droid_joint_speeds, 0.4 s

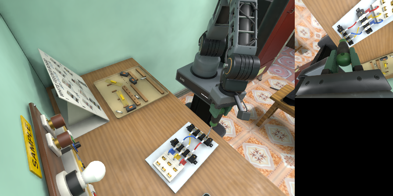R joints -45 13 109 -2 56 -24, 361 291 1023, 4 1 -100, 94 -35 4, 31. Torso joints 498. Base. Camera 796 447 1484, -41 -56 -72, -81 58 0

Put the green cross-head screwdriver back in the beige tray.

[0.02, -0.06, -0.05, 0.04, 0.09, -0.94, 0.77, 0.000, 0.000, 0.000, 0.000]
